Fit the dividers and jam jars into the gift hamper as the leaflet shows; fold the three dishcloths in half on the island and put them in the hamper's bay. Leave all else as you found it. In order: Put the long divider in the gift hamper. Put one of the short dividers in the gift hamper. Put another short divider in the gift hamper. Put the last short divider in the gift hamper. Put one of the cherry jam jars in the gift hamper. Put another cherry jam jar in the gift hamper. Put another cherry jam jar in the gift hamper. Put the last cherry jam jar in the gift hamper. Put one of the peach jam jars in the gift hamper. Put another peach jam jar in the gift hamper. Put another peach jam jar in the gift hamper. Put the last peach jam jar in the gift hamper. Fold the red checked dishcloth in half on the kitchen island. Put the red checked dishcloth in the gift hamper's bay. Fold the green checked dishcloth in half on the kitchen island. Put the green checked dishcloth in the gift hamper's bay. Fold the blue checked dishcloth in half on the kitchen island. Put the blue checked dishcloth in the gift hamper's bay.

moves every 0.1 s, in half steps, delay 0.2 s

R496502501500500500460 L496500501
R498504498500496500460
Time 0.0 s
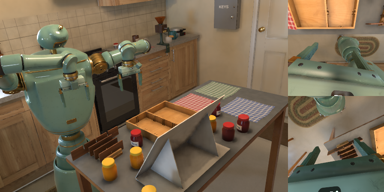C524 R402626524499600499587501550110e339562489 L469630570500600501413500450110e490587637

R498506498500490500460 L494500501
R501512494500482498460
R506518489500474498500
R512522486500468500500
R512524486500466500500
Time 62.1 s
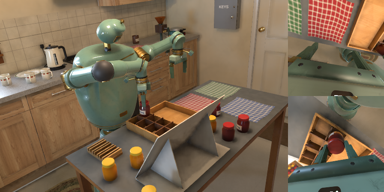C524 R485651555500600500502500600051e445579498 L540631607499600501428500431110e544590679

R498510502
R498510502
R496510503
R498510500
R498510500
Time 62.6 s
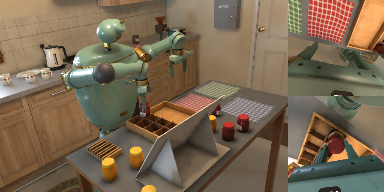C524 R485654556500600500502500600051e446581498 L540631607499600501428500431110e544590679

R498510502
R497510505
R496510503
R498510502
R498510502
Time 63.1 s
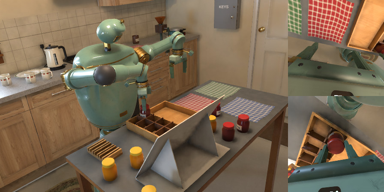C524 R485657556501600500502500600051e446583498 L540631607499600501428500431110e544590679

R498510502
R498510502
R498510500
R496510501
R496508503
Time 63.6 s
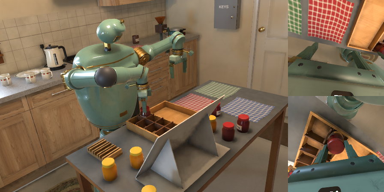C524 R485660555501600500502500600051e447585498 L540631607499600501428500431110e544590679

R498506502
R498504502
hold
R498500500
hold
hold
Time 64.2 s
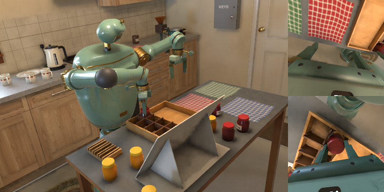C524 R485661556500600500502500600051e447586498 L540631607499600501428500431110e544590679

R498500502
hold
hold
R498502502500500500519
hold
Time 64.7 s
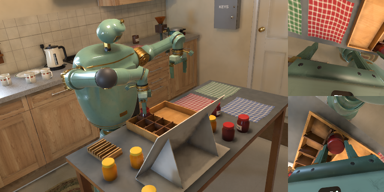C524 R485661555500600500502500600051e447586498 L540631607499600501428500431110e544590679

hold
hold
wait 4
R498484502 L502502500500500500465
R496466501 L507504495500502500500
R495444493 L514506488500504500500
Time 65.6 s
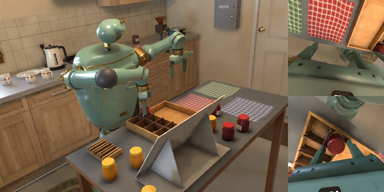C524 R485659555500600500502500600070e447585498 L541631606499600501428500431092e544590679

R493434479 L523510480500506498500e519488467
R490434459500502500500 L528514473500508498500e523490462
R487446441500502498500 L532516469500508500500e524488458
R487468429499504494500 L534514469498508500500e520484459
R488488419497506490500 L534514469498510498500
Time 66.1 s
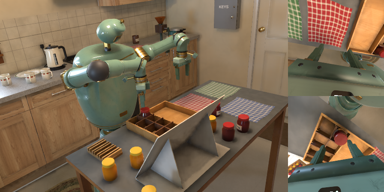C524 R483645547501600500503500600070e437575493 L548634600499600501424500435075e547588673

R489498413496510488500 L536514468498510498500
R491500410496510488500 L535514466500508498500
R491504410496510488500 L536514468500508498500
R491504410496510486500 L534514469498508498500
R491502410496510486500 L534514469498508498500
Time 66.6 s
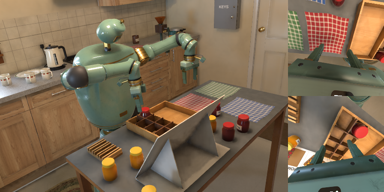C524 R481643524511599497511502599070e418578481 L557638591500600501419500441075e551585665

R491502410496510486500 L536516468498508498500
R490502408496510486500 L536516468500508500500
R491502410496510486500 L536514468500508500500
R491502410496510486500 L534514469498508498500
R489502411494510487500 L534516469498508498500
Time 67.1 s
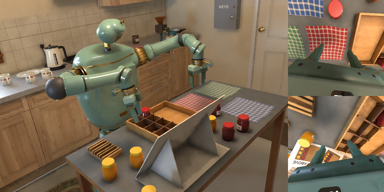C524 R478644498524597493521502598070e398586475 L568643581499600501415500448075e554585655

R489502411494510489500 L536516468498508498500
R491502412496508488500 L536514468500510498500
R491500412496510486500 L534514469500508498500
R489500411496510486500 L534516469498508498500
R489500411496510486500 L534516471498508498500
